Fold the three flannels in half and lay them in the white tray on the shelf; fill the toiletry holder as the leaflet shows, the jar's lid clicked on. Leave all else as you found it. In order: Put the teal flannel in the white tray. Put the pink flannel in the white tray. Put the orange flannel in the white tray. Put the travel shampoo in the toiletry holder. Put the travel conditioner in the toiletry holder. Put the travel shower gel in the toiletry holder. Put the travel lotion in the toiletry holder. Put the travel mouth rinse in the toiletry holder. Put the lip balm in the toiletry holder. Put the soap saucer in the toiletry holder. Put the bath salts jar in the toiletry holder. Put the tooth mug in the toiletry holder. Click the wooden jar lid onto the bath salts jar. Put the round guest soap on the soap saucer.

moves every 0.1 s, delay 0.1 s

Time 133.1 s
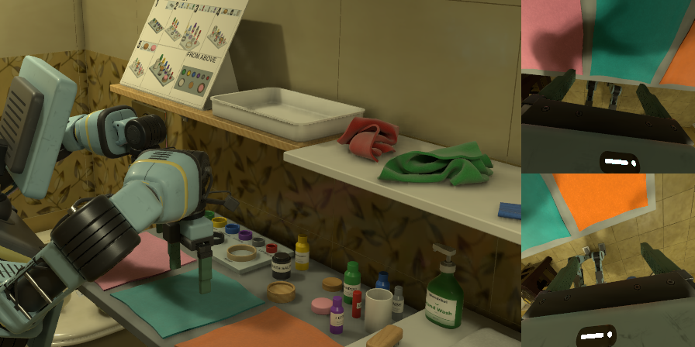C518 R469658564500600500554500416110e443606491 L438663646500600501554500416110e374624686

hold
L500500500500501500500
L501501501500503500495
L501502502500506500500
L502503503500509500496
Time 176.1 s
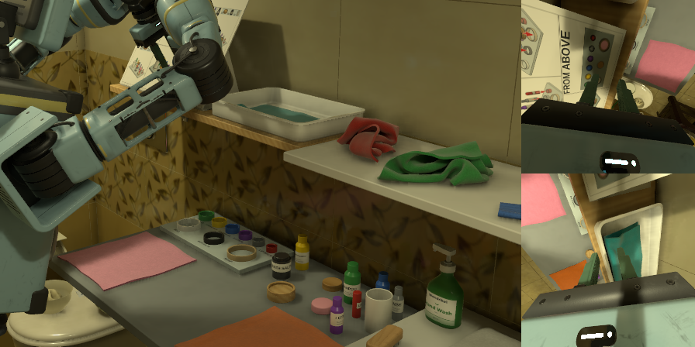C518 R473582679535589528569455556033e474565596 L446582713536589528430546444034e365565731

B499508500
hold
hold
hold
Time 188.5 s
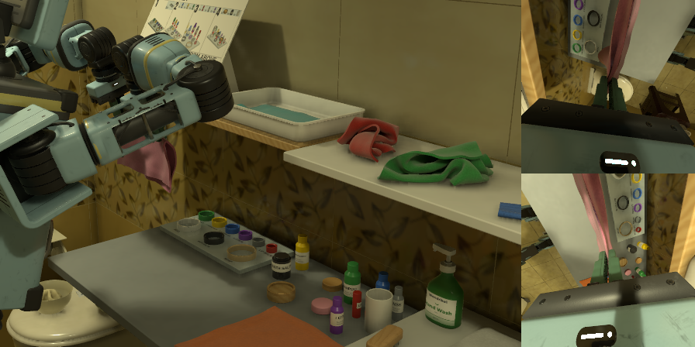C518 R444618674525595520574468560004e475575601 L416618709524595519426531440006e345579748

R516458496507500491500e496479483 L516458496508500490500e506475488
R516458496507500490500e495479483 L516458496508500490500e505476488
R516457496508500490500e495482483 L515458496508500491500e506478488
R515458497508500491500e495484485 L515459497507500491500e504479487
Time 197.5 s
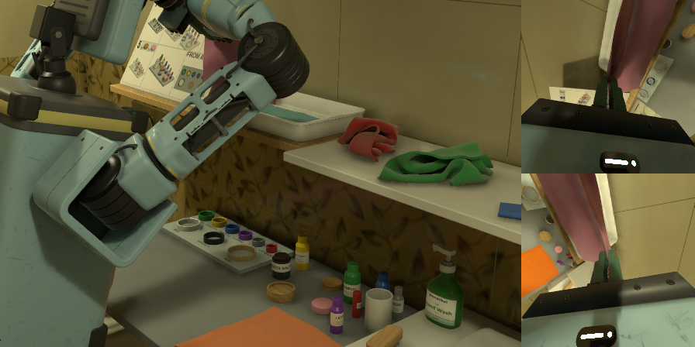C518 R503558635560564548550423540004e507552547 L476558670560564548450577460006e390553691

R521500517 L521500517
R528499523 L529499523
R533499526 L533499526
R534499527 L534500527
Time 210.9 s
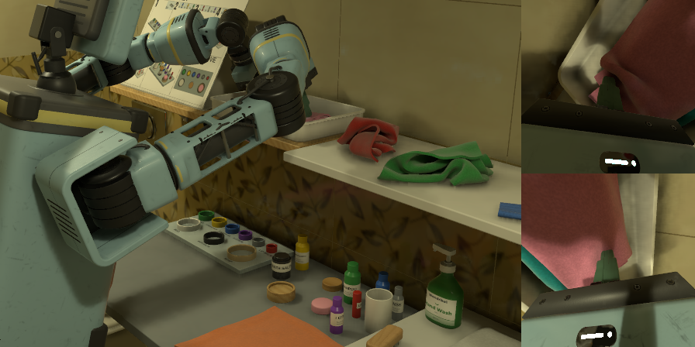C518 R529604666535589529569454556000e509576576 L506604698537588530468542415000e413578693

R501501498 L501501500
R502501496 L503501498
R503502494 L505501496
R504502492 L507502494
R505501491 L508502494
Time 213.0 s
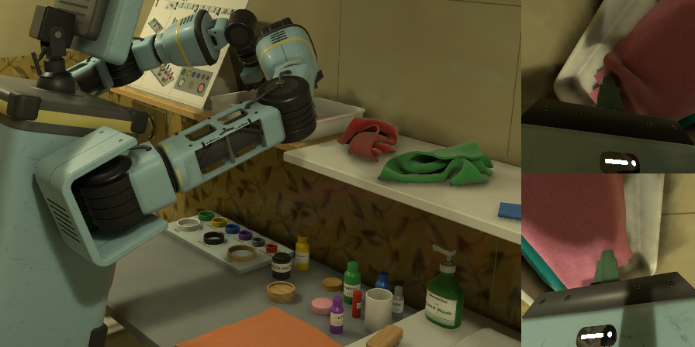C518 R532605659535589529569454556000e513577569 L511604694537588530468542415000e418578688

L494501507
L494501507
L494501507
L495502506
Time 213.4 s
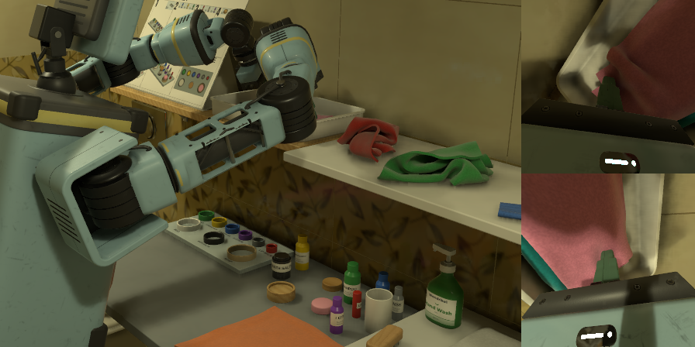C518 R532605659535589529569454556000e513577569 L508604697537588530469542415000e415578691

L496502505
L497501505
hold
hold
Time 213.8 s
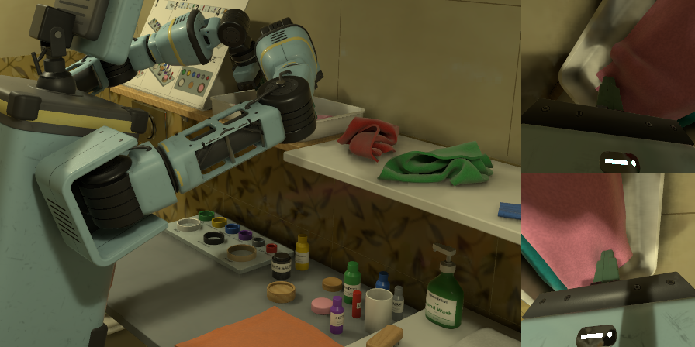C518 R532605659535589530569454556000e513577569 L506604699537588530469542415000e413578693

hold
R501499499 L500498500
R501495499 L500495499e500492497
R500489498 L499489498e500490496
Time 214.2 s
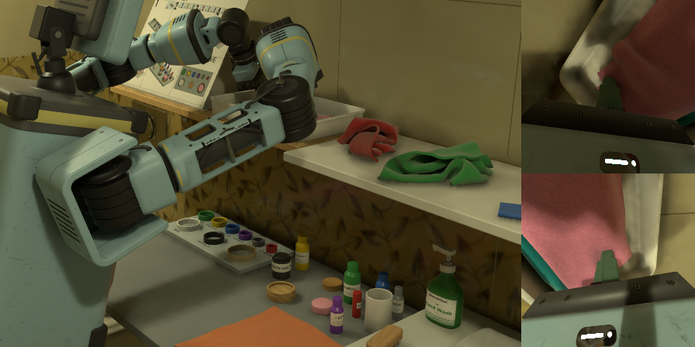C518 R532604659535589529569454556000e513577569 L506603699537588530469542415000e413578693

R498482497499500500510 L497483496500500500510
R494478495499500500509e494485499 L494479491500500500509
R490476493500500500514 L491476487500500500515
R486474489 L488474484500501500500
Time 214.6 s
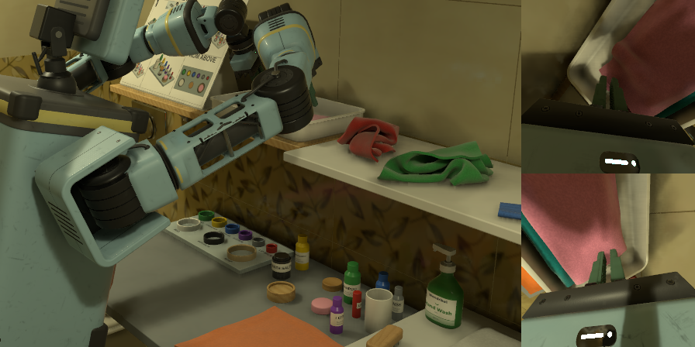C518 R530596657535589528569455556009e511573569 L504595696537588530469542415009e413574691

R484475487500500500511 L485475482500502501513
R484479487 L484480481501504502500
R485485487500500500509 L483485482503507503508
R485489487 L483490483504511504500
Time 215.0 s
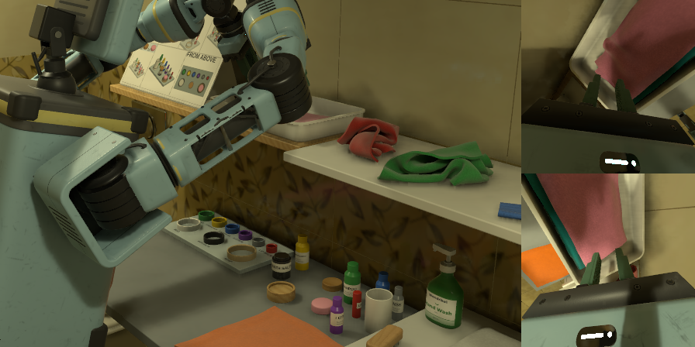C518 R523586651535589529569454556034e510567565 L498585688537588529464543417034e410568690

R484492487500500500508 L483492484505513505509e488492503
R484494487 L482494484505514505500e489492503
R484494486499501500508 L482494484505514505507e489493503
R485495487 L483495485505514506500
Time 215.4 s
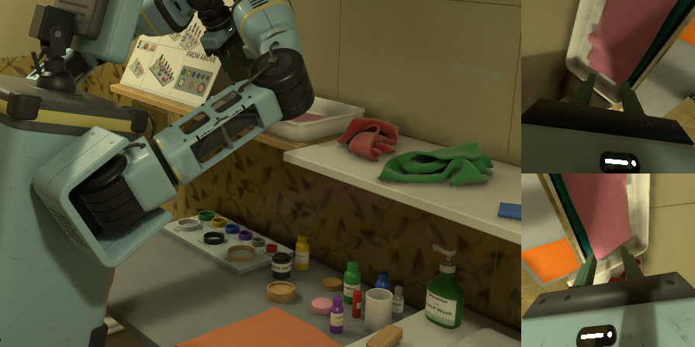C518 R516582645536589529569454556051e511565561 L490582681536588529446546430051e405565692

R487494489500500501503 L484495486505513505503
R490496492 L488497489503509504500
R494498495 L493498493502506502500
R497499498 L497499497501503501500
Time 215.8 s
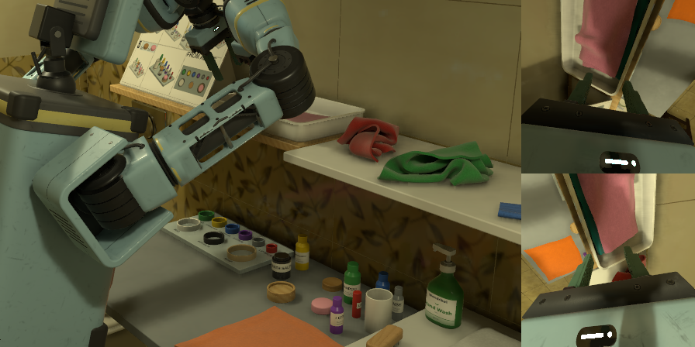C518 R511580641535589529570455556055e511563558 L483580675536589529432546443055e402563693

hold
hold
hold
R504503503500500500493 L505502503499497499493
R508506507500500500479 L511505508497494498480
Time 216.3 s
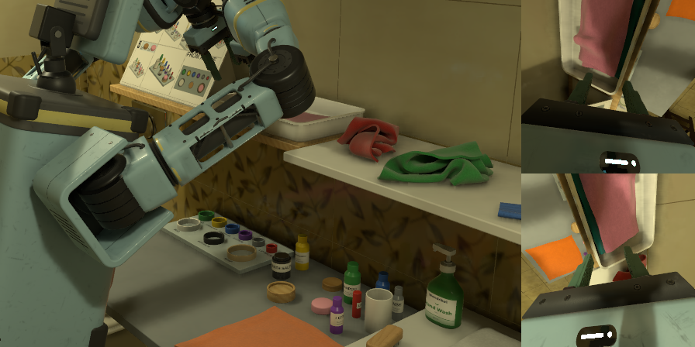C518 R511580641535589529570455556055e511563558 L483580675536589529431546444055e402563693

R513510512e500503504 L518508513496490497500
R516512515500500500482 L523510517495487495486
R517512515 L524511517495486495500
R517511515500500500488 L524510517495486495487
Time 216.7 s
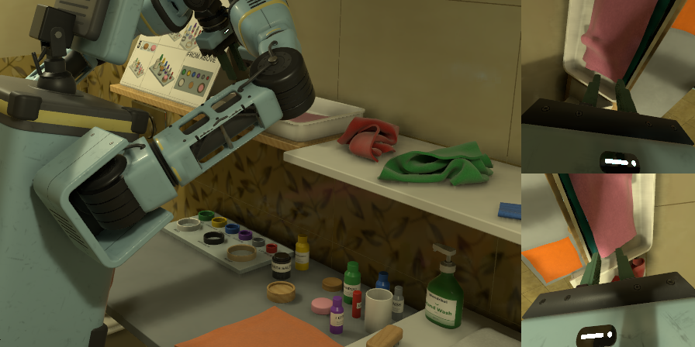C518 R516583645535589528570455556021e511565560 L490583680536589528442545432021e406565692

R517512515 L524510517495486495500
R516512516500500499493 L523511517495487495493
R516514516 L521512516496489495500e511504494
R515515515 L519514515498492497500
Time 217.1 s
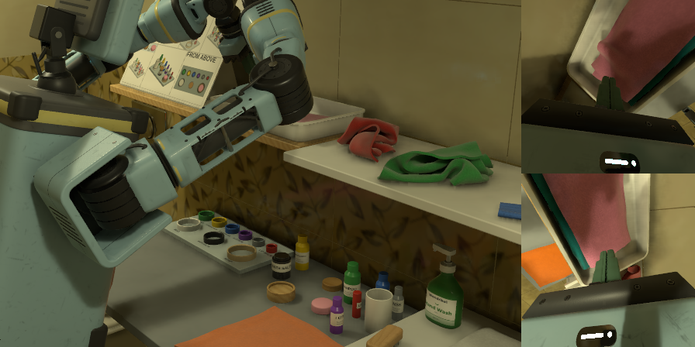C518 R523589652535589528570455556000e510568566 L501587688536589529461542418000e412569689

R515516513 L516515513499496498500
R513517512 L514518511
R511517511 L512517509
R508515509 L509515507
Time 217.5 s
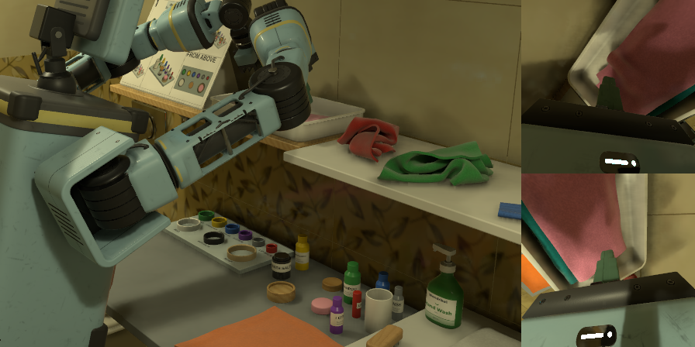C518 R530596658536589528570455556000e510572570 L508594694536588529469541415000e416572687

R505512505 L505513504
R501510501 L501511501
R500508499 L500509500
R500508500 L500509500
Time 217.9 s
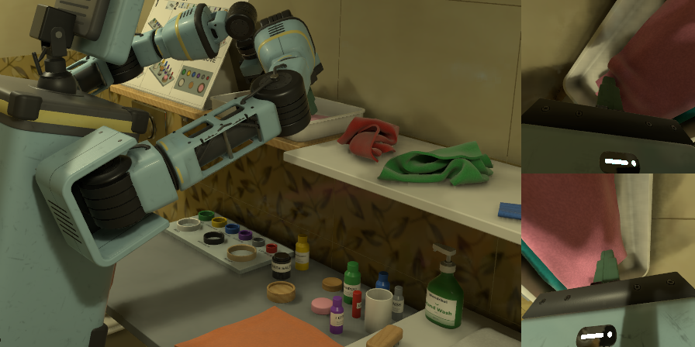C518 R532601661536589528570455556000e511575572 L511600696537588529468541415000e418576687

R500508500 L500509500
R500507500e501499497 L499508500
R500505500e501500497 L499505500
Re501502499 L499503501
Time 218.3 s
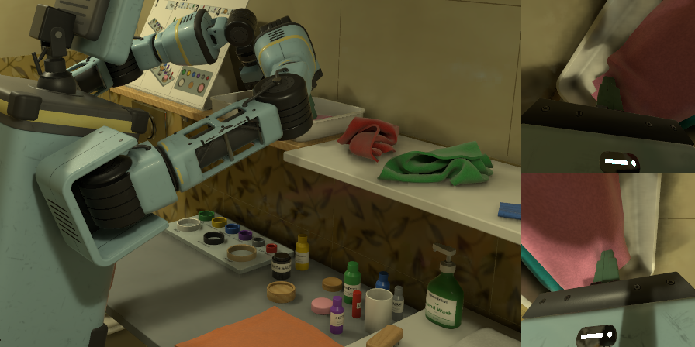C518 R532604661536589528569454556000e512576571 L511604695537588529468542415000e417577689

L498502503
L496501505
L494501507
L494502508
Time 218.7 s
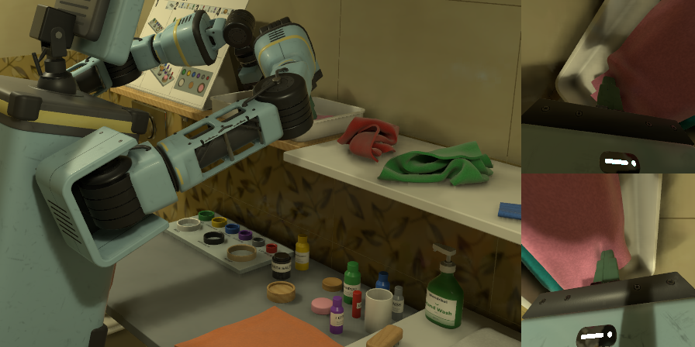C518 R532605661536589528569454556000e512576571 L510604696537588529468542415000e416578690

L494501508
L494501508
L494501507
L496501505
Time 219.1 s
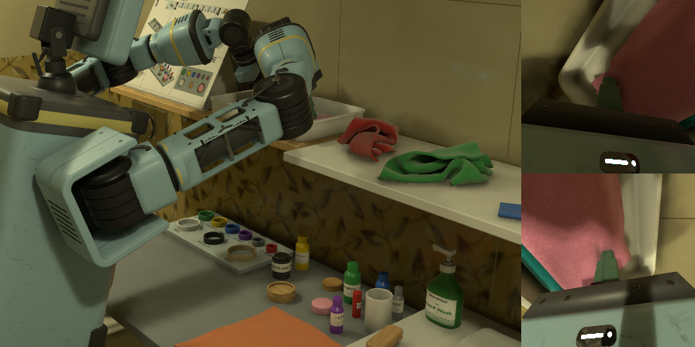C518 R532605661536589529569454556000e512576571 L507604699537588529469542415000e414578692

hold
hold
hold
R501499500 L500498500
R500495499 L499494500
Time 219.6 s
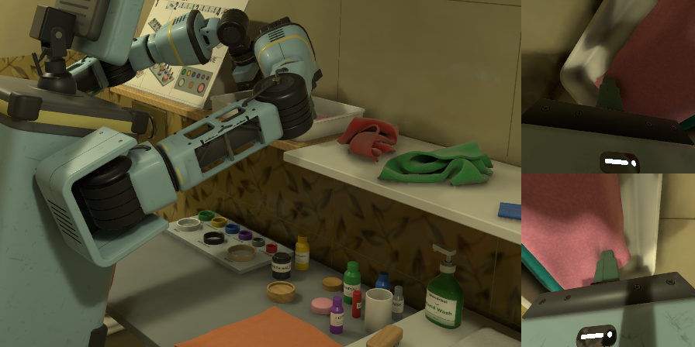C518 R532605661536589528569454556000e512576571 L506604700537588529468542415000e413579693

R499489498 L499488498
R498482497500500500510 L498482495500500500510e500487494
R494477493500500500509 L495478490500500500509
R490475490500500500513 L491476487500500500518
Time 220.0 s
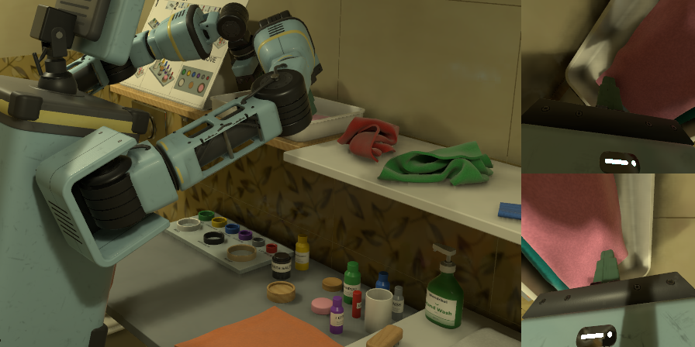C518 R532600660536589528569455556005e511574571 L506599699537588529469541415000e413576692

R487477487 L487477483
R485475485500500500511 L485475481500501500517
R484479484 L483478480502504502500
R483484484500500500509 L482484480503507503509
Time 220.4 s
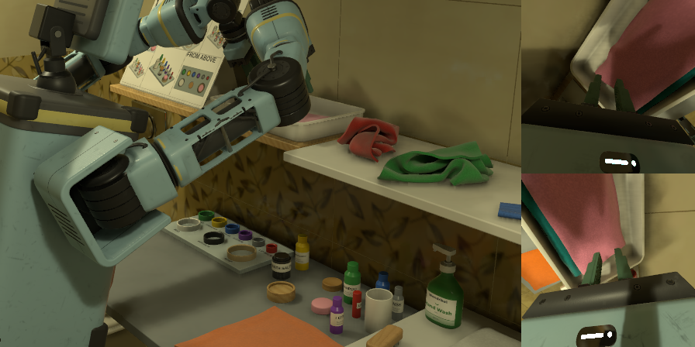C518 R526589654536589528569454556027e510569567 L500588692537588529468542415027e410570691

R483489484e501490486 L481489480504511504500
R483492485500500501508 L480493482505514505508e489492504
R482494485 L480494482505514505500e488493504
R482493484500500500508 L480494482505514505508e489493503
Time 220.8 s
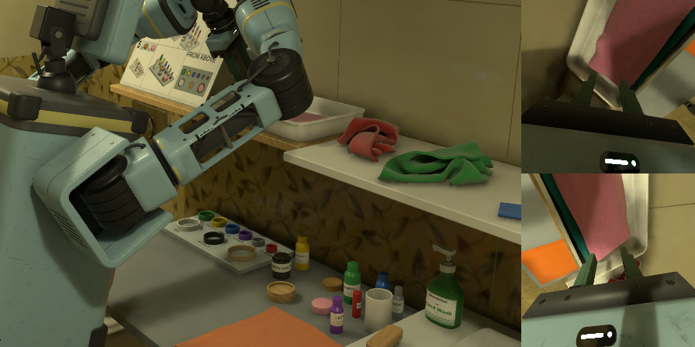C518 R518583647536589529569454556044e510565562 L492583683537588529453545424044e406566692

R483493485 L481494481505514505500
R485496487499500501503 L483496483504513505503
R489497490 L487497488503510505500
R492497494 L492497493502506503500
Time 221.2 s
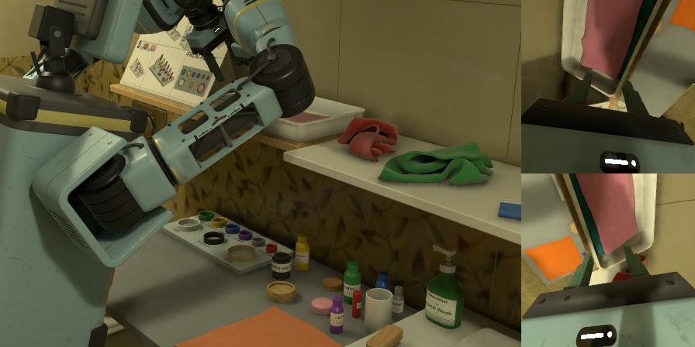C518 R511580641536589529570454556055e511562557 L483580675536589529435546439055e401563693

R496499497500500500500 L496499496501503501500
hold
hold
hold
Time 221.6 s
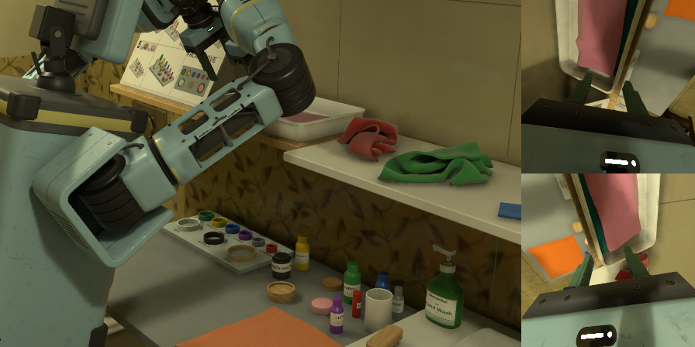C518 R508579639535589528569455556055e511562556 L481580673536589528430546444055e401563693

B499499500
B498494500
B496488500
B494482500
B492477499
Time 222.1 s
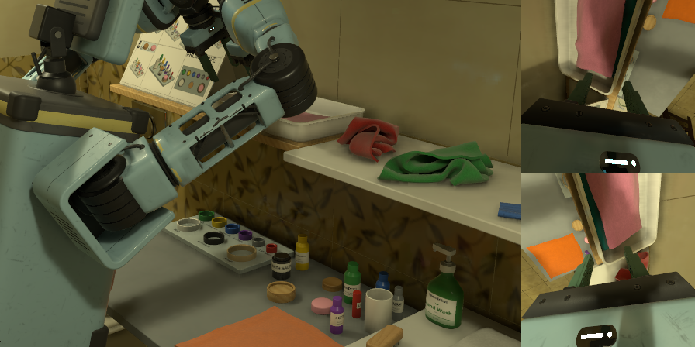C518 R509580636536589528569455556055e512562554 L482580671536589528431545444055e402563691

B490472499
B489469499
B488467500
B488466500
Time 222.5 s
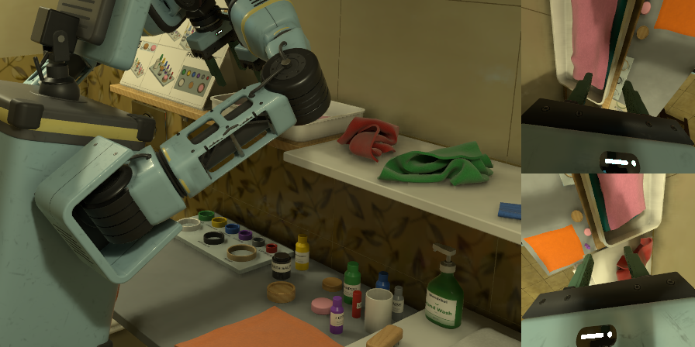C518 R514580623536589528570455556055e516562542 L487580657536589528430546445055e406563679

B488466499
B489467499
B489470499
B491474499
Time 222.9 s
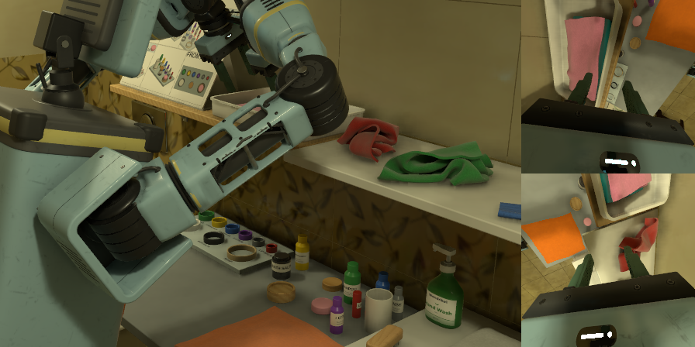C518 R520580607536589528570455555055e521562527 L493580642536589528430546445055e412563664

B492478500
B494483500
B496489500
hold
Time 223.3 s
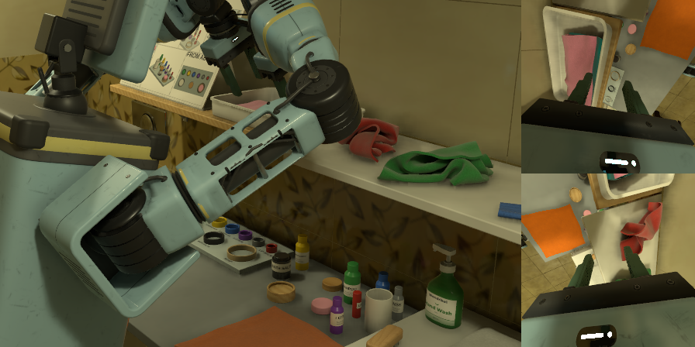C518 R523580598536589528570455555055e525562516 L496580632536589528430546445055e415563654

hold
hold
hold
hold
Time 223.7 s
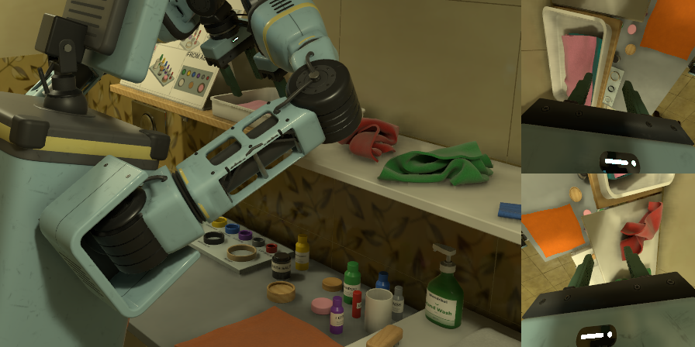C518 R523580598536589528570455555055e525562515 L496580633536589528430545445055e416563653

hold
hold
hold
R498503496499500501500 L498503496499500501500
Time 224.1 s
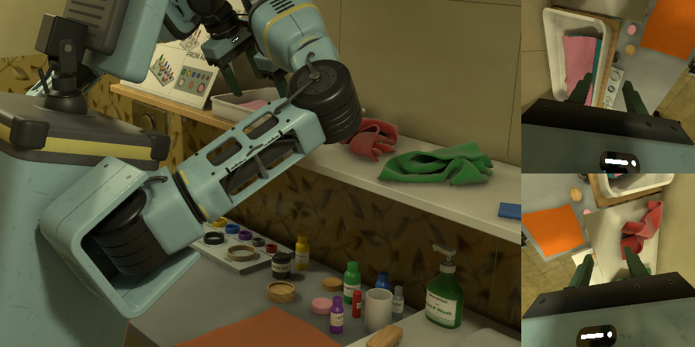C518 R523580598536589528570455555055e525562515 L496580632536589528430546445055e416563653

R496507490 L495507490
R493512483498500503500e506502487 L492511483498500503500e497494499
R488516477497500504500e504498480 L489516477497500504500e497493498
R486521471496500505500e506500476 L486520471496500505500e501498499
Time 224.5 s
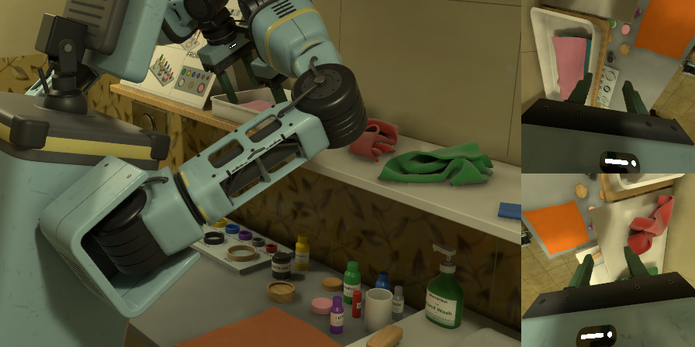C518 R521583593533591526571458556055e526563512 L493583627533591526429542444055e415562652

R485526468495500506500 L485526468495499506500e506504499
R487529470495500506500 L487529471495499506500e508506499
R490532475495500506500 L490532475495500506500
R494536481495500506500 L494536480495500506500
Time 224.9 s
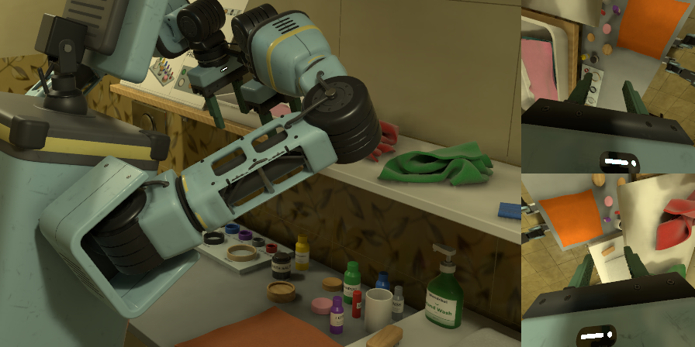C518 R515595579526595520574468559055e530565502 L487595614525595520426532440055e417563652

R497538485496499506500 L497538485496500505500
R499542488496499506500e508519491 L499542489496500505500
R500543490496500505500 L500543490496500505500
R501543491496500505500 L500543490496501505500
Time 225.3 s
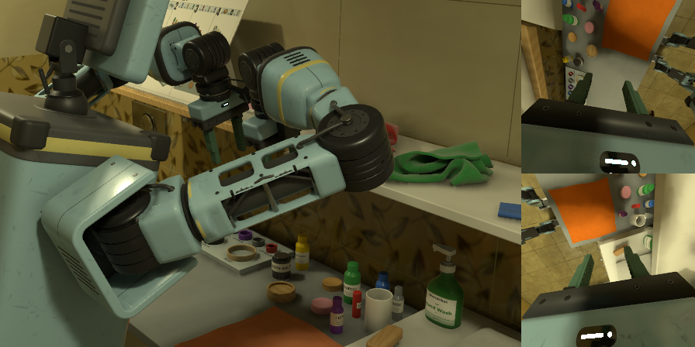C518 R513613573517597514576478561055e534574497 L486613607517597514424522439055e422570653

R501543490496500505500 L500543490496500505500e510520501
R500543490496500505500 L501543491496500505500e509520501
R500543490496500505500 L501543491496500505500e510525501
R501544491496500505500 L500545491496500505500e511532501
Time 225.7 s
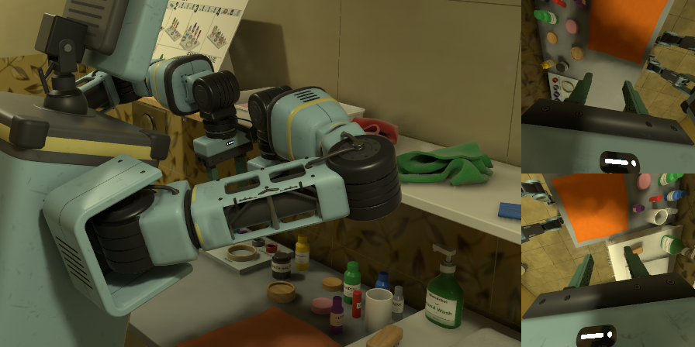C518 R514632569510599508577487562055e537584494 L486632603510599508423513438055e426580654

R501542493497500504500e504526497 L501543492496500504500
R501543495497500503500 L501543495497500503500
R501544497497500503500 L501543497498500502500
R501543499498500502500 L501543499498500502500
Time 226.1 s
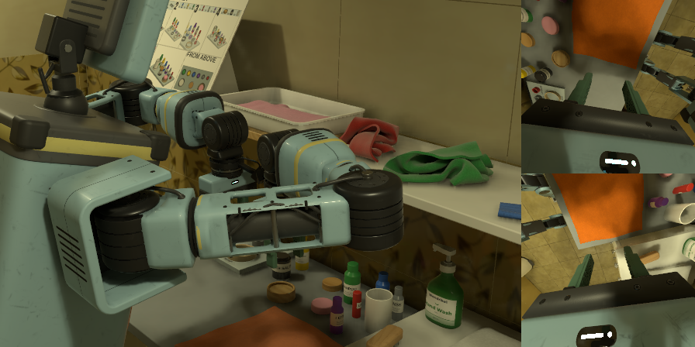C518 R514652566504600503578495563055e539595492 L487652600504600503422505437055e431593654

R501543501499500502500 L501544500498500502500
R501543502499500502500 L502544502
R502543502e499519505 L503543502499500501500e502521498
R503543502500500501500e499518505 L503543503
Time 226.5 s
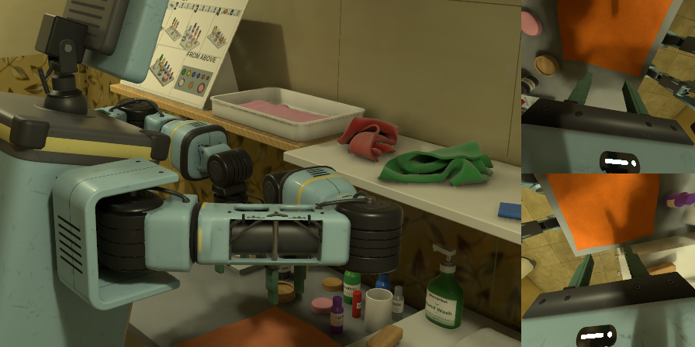C518 R515671566501600500578499563055e540606494 L487672601501600501422501437055e432605654

R504542503 L504542503
R504538503500500500500 L504538503499500500500
R504531504 L504532503
R503523503500500500500 L503523503500500500500
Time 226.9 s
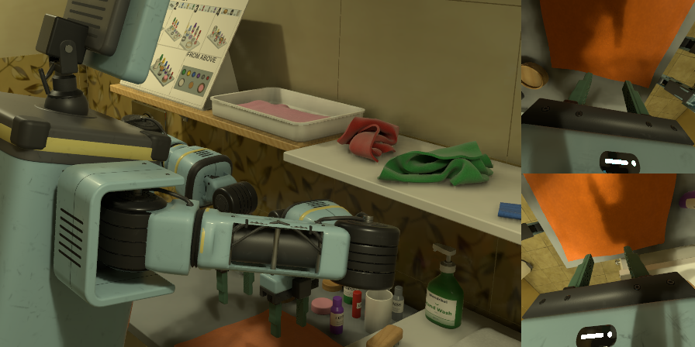C518 R516689568500600500578500563055e539614496 L489689602500600500422500437055e433615652

R502515501 L501515502
R501507500 L501506501
hold
hold
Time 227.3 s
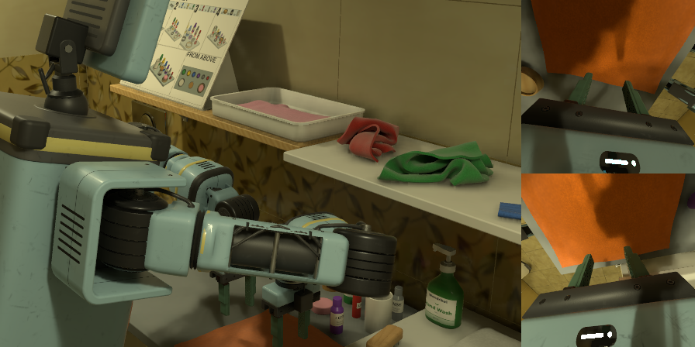C518 R517695568500600500578500563055e538618497 L490695603500600500422500437055e433619651

R500503501 L500503500
R500507501 L500507500
R500512500 L500512500
R500516500 L501516500
R501518500 L501519500e502507495
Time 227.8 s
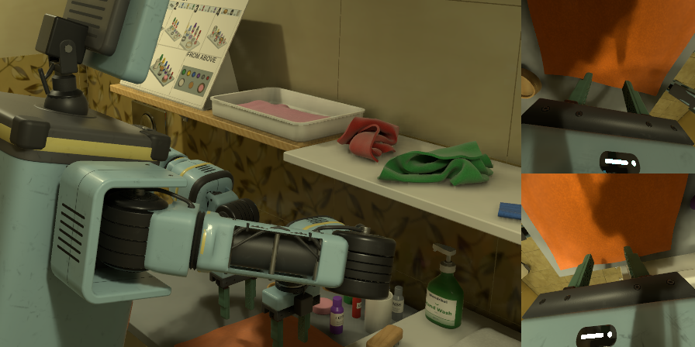C518 R517698568500600500578500563055e538620498 L490698603500600500422500437055e433621650

R501518500 L500519500
R500516500 L500515500
R500513500 L500513500
R500509500 L500509501
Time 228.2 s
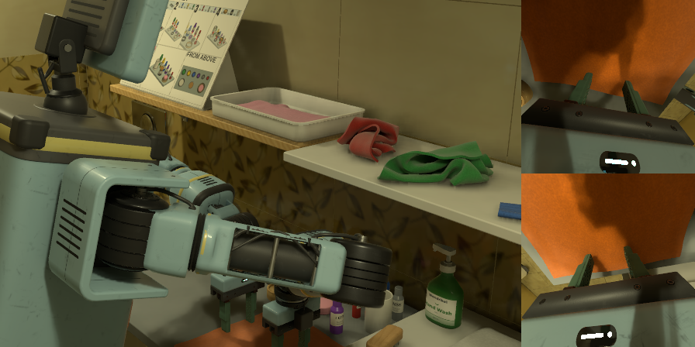C518 R517706568500600500578500562055e537624499 L490706603500600500422500437055e434625648

R500506500 L500506500
R500504500 L500504500
R500503500 L500503500
hold
